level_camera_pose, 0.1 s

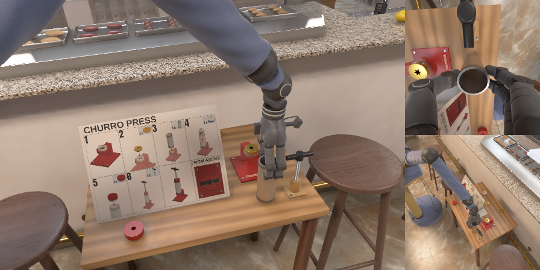R 163 624 714, -2 100 -1, 11 -1 -99, 48, tips 0 -36 176, 15 35 178, -15 34 178. Base. Camera 758, -3 57 82, 100 5 0
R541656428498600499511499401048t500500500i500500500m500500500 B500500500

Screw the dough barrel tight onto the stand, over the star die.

R540647430499600499533499406033t500519495i500484496m500485497
